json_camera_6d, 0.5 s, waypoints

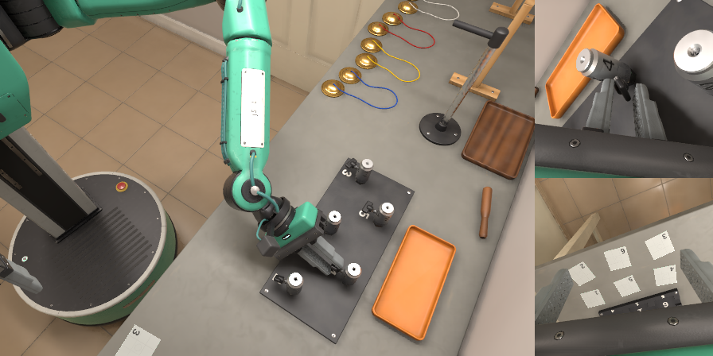R -335 168 430, 0 51 86, 70 -62 36, 110. L 116 157 667, 73 65 22, -64 52 56, 20. Camera 694, -1 -51 -86
{"right": {"position": [-0.335, 0.168, 0.430], "rotation": [-0.717, -0.598, 0.358, 0.697, -0.618, 0.364], "gripper": 0.110}, "left": {"position": [0.116, 0.157, 0.667], "rotation": [-0.251, 0.549, -0.798, -0.639, 0.525, 0.562], "gripper": 0.020}}

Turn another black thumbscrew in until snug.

{"right": {"position": [-0.334, 0.168, 0.430], "rotation": [-0.717, -0.598, 0.358, 0.697, -0.618, 0.364], "gripper": 0.110}, "left": {"position": [0.098, 0.144, 0.670], "rotation": [0.261, 0.033, -0.965, -0.636, 0.758, -0.146], "gripper": 0.035}}
